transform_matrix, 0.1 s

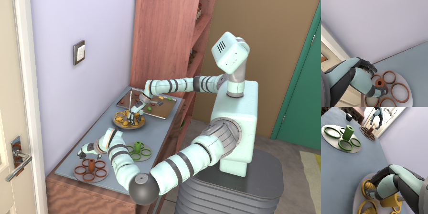R 493 -175 47, -1 0 -100, 64 77 0, 15, tips 12 24 105, 18 51 106, 4 53 105. L 551 208 86, 7 -36 -93, -98 -21 0, 45, tips 13 -10 104, 18 -68 106, 4 -68 105. Base. Camera 94 1142 948, 18 -85 -50, -95 -27 12
right matrix: -0.769 0.639 -0.007 0.493 0.639 0.769 0.003 -0.175 0.007 -0.002 -1.000 0.047; gripper: 0.015; thumb: 0.012 0.024 0.105; index: 0.018 0.051 0.106; middle: 0.004 0.053 0.105
left matrix: 0.198 -0.977 0.075 0.551 -0.910 -0.212 -0.356 0.208 0.363 0.003 -0.932 0.086; gripper: 0.045; thumb: 0.013 -0.010 0.104; index: 0.018 -0.068 0.106; middle: 0.004 -0.068 0.105
base: 0.000 0.000 0.000

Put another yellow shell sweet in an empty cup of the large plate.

right matrix: -0.769 0.639 -0.007 0.493 0.639 0.769 0.003 -0.175 0.007 -0.002 -1.000 0.048; gripper: 0.001; thumb: 0.013 0.028 0.104; index: 0.018 0.048 0.105; middle: 0.004 0.052 0.104
left matrix: 0.198 -0.977 0.075 0.551 -0.910 -0.212 -0.355 0.208 0.363 0.003 -0.932 0.086; index: 0.018 -0.069 0.105
